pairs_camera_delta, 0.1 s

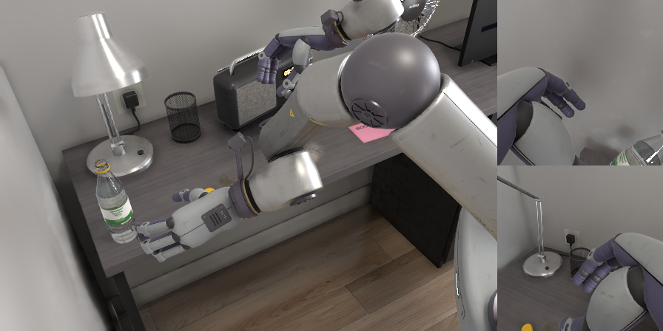R 49 -171 977, -47 83 30, -60 -55 58, 43, tips 17 22 137, 25 81 138, 5 81 138, -15 82 134. L -153 84 820, -68 5 73, 58 -57 58, 79, tips 16 -4 137, 27 -99 138, 6 -99 138, -16 -99 134. Camera 745, -7 -76 -64

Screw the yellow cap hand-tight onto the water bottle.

R: position x=-27 y=+28 z=+7 rotation rx=+2.5 ry=-5.6 rz=-6.0 grip=+2 thumb thumb_x=+0 thumb_y=-1 thumb_z=+0 index index_x=+0 index_y=+1 index_z=+0 middle middle_x=+0 middle_y=+0 middle_z=+0 ring ring_x=+0 ring_y=+0 ring_z=+0 | L: position x=-32 y=+10 z=+39 rotation rx=+3.0 ry=-4.9 rz=+5.5 thumb thumb_x=+1 thumb_y=+0 thumb_z=+0 index index_x=+0 index_y=+0 index_z=+0 middle middle_x=+0 middle_y=+0 middle_z=+0 ring ring_x=+0 ring_y=+0 ring_z=+0
